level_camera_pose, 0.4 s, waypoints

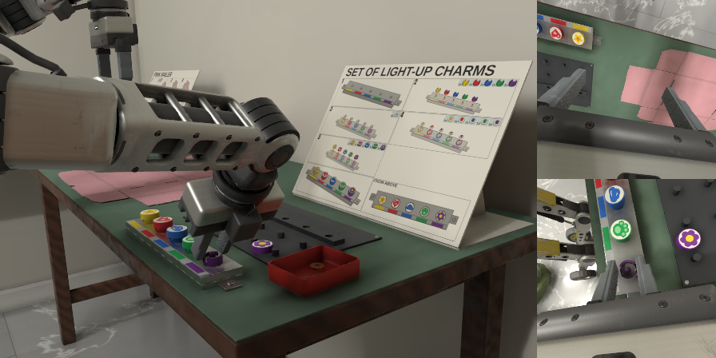R -83 229 627, -36 77 54, 84 0 55, 27. L -281 30 938, 0 100 0, -55 0 84, 110. Base. Camera 1051, -1 22 98, 100 3 0
R479557407464577554584500555027 L430508484500600500445500584110 B500500500

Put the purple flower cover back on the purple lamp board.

R480553408465577553584500555027
